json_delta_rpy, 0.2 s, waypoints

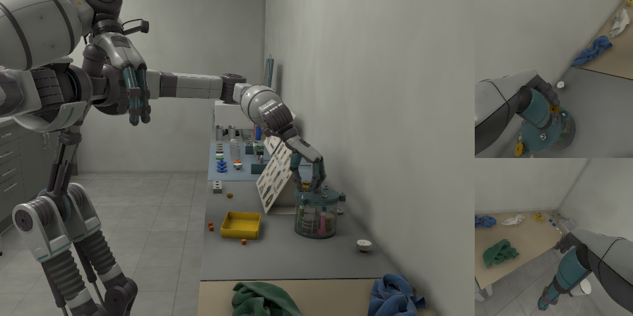R 460 -387 1298, -1 1 -100, 75 -66 -1, 119, tips 21 -14 152, 30 130 154, 6 130 155. L 769 183 992, 0 0 -100, -99 12 0, 17, tips 21 -39 153, 34 -75 154, 9 -78 154. Base. Camera 953 -1176 1417, -29 93 -24, 95 30 1

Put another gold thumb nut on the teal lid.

{"right": {"position": {"x": -0.3, "y": 0.5, "z": -0.4}, "rotation": {"roll": -0.1, "pitch": 0.1, "yaw": 0.6}, "thumb": {"thumb_x": -0.1, "thumb_y": 0.1, "thumb_z": 0.0}, "index": {"index_x": 0.0, "index_y": -0.1, "index_z": 0.0}, "middle": {"middle_x": -0.1, "middle_y": -0.1, "middle_z": 0.0}}, "left": {"position": {"x": -2.6, "y": -2.5, "z": -3.0}, "rotation": {"roll": -0.4, "pitch": 0.1, "yaw": -0.2}, "grip": 0.02, "thumb": {"thumb_x": 1.0, "thumb_y": -10.1, "thumb_z": -2.8}, "index": {"index_x": -1.0, "index_y": 5.3, "index_z": -1.7}, "middle": {"middle_x": -0.1, "middle_y": 4.5, "middle_z": -1.8}}, "base": {"forward": 0.1, "left": -0.6, "turn_left": 0.0}}
